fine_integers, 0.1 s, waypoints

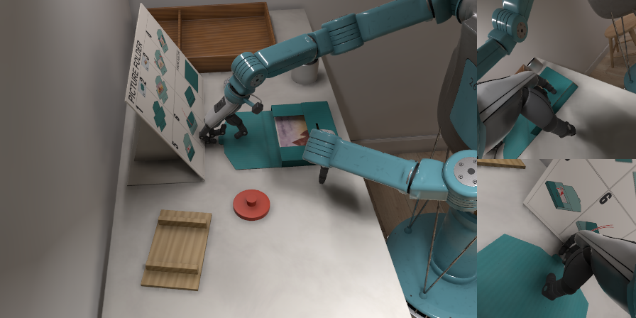R 694 -264 2, -20 4 -98, 95 -22 -20, 31, tips 16 15 107, 16 79 107, 6 44 74. L 498 -84 29, -7 -14 -99, 44 88 -16, 55, tips 15 0 125, 15 -95 125, 6 -44 74. Base. Camera 955 696 931, -21 -68 -71, -95 31 -2
69369,-26419,244,-23286,-18561,1907,3058,1577,1546,10737,1607,7858,10742,577,4351,7386,49841,-8373,2861,-7146,-30151,2443,5462,1525,43,12452,1518,-9467,12523,622,-4370,7429,0,0,0

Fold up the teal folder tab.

68697,-26550,80,-23277,-18575,1893,3013,1558,1503,10754,1604,7887,10735,574,4348,7462,49801,-8357,2320,-7250,-30186,1894,5337,1502,102,12379,1495,-9058,12654,623,-4364,7432,-13,-2,0
